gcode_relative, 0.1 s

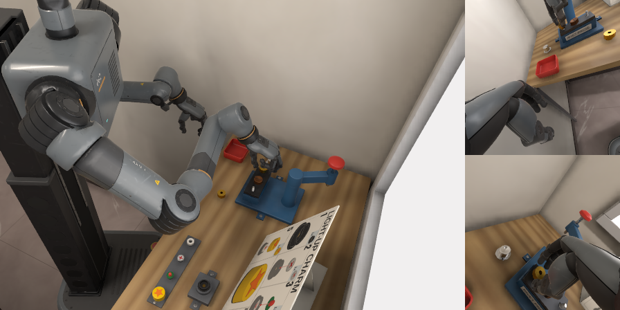R 554 33 87, 0 1 -100, 98 -18 0, 31, tips 17 23 123, 26 71 125, 6 70 124, -13 40 67. L 314 236 44, -10 -1 -99, -99 -5 10, 40, tips 17 -18 123, 26 -75 124, 6 -75 125, -13 -40 67. Base. Camera 386 -759 932, 6 70 -71, 100 -2 6

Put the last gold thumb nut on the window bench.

T1 G91 G1 X0.5 Y-0.1 Z-1.5 A0.1 B0.1 C-12.8 S30.8
T2 G91 G1 X0.0 Y0.0 Z0.0 A0.0 B0.0 C0.0 S40.7
